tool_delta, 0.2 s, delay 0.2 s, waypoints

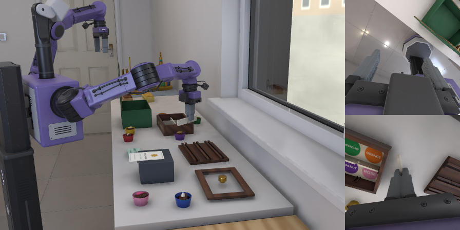R 70 415 1540, 0 100 0, 70 0 -71, 4. L -391 139 1964, 0 100 0, 56 0 -83, 94. Base. Camera 509, -1 25 97, 100 2 0

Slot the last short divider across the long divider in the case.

R528429500500500541496 L500499500 B501500500
